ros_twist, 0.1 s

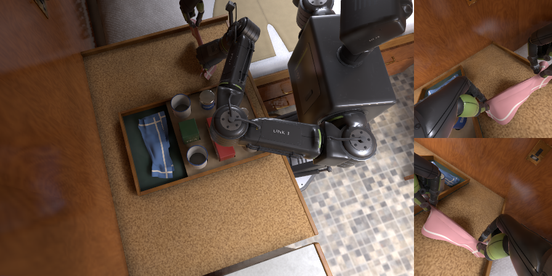R 409 -341 105, -8 16 -98, 96 29 -2, 0, tips 15 38 124, 17 52 125, 7 45 63, -10 43 56, -22 41 51. L 378 -181 106, 2 -22 -98, -99 -14 1, 0, tips 15 -41 126, 17 -53 126, 6 -45 63, -10 -43 56, -22 -42 50. Base. Camera 428 395 969, -3 -32 -95, -100 9 0

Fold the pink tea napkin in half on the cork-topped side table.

right_twist: {linear: {x: 0.000, y: 0.000, z: 0.000}, angular: {x: 0.00, y: 0.00, z: 0.00}}
right_gripper: {position: 0.000}
right_thumb: {thumb_x: 0.000, thumb_y: 0.000, thumb_z: 0.000}
right_index: {index_x: 0.000, index_y: 0.000, index_z: 0.000}
right_middle: {middle_x: 0.000, middle_y: 0.000, middle_z: 0.000}
right_ring: {ring_x: 0.000, ring_y: 0.000, ring_z: 0.000}
right_little: {little_x: 0.000, little_y: 0.000, little_z: 0.000}
left_twist: {linear: {x: 0.000, y: 0.000, z: 0.000}, angular: {x: 0.00, y: 0.00, z: 0.00}}
left_gripper: {position: 0.000}
left_thumb: {thumb_x: 0.000, thumb_y: 0.000, thumb_z: 0.000}
left_index: {index_x: 0.000, index_y: 0.000, index_z: 0.000}
left_middle: {middle_x: 0.000, middle_y: 0.000, middle_z: 0.000}
left_ring: {ring_x: 0.000, ring_y: 0.000, ring_z: 0.000}
left_little: {little_x: 0.000, little_y: 0.000, little_z: 0.000}
cmd_vel: {linear: {x: 0.000, y: 0.000}, angular: {z: 0.00}}
